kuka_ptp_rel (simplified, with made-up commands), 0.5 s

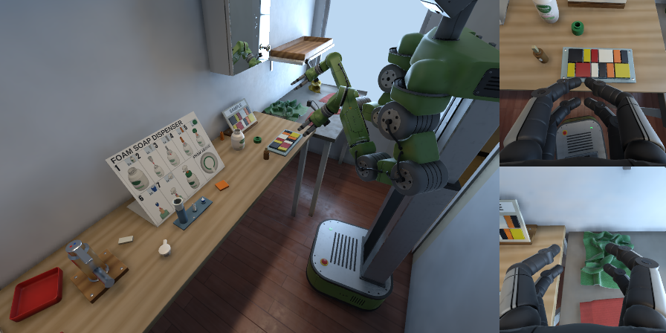R joints 44 -6 75 61 60 -104 96, 566 -509 206, 76 -11 -64, -14 -99 0, 67, tips 18 -41 147, 18 42 147, -18 42 147, -18 -41 147. L joints -52 -41 90 79 18 -121 164, 414 -70 139, 58 -11 -80, -17 -98 1, 4, tips 18 10 147, 18 -10 147, -18 -10 147, -18 10 147. Torso joints 659. Base. Camera 253 918 712, 32 -70 -63, -91 -40 -2

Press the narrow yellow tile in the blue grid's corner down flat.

R: GRIP(67.5)
L: PTP_REL {A1 2.94, A2 0.89, A3 -3.27, A4 -0.18, A5 -1.17, A6 4.96, A7 -3.98}
L: GRIP(3.2)
